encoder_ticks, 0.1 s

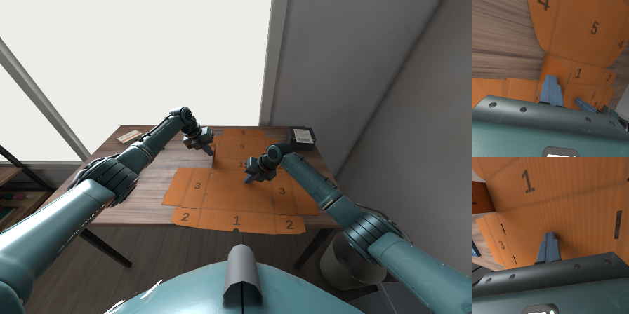R joints 44 13 -44 71 53 -74 36, 558 -34 16, 18 44 -88, 1 -90 -44, 0. L joints 64 11 -45 40 62 -77 15, 658 128 76, 17 -36 -92, -4 -93 36, 0. Torso joints 311. Base. Camera 111 2 545, 74 2 -67, 3 -100 0
2544,2201,1543,2860,2652,1207,2452,0,2781,2178,1539,2498,2754,1172,2214,0,311,0,0,2048

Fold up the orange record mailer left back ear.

2539,2195,1537,2844,2647,1214,2448,0,2783,2144,1524,2481,2728,1191,2236,0,310,0,0,2048
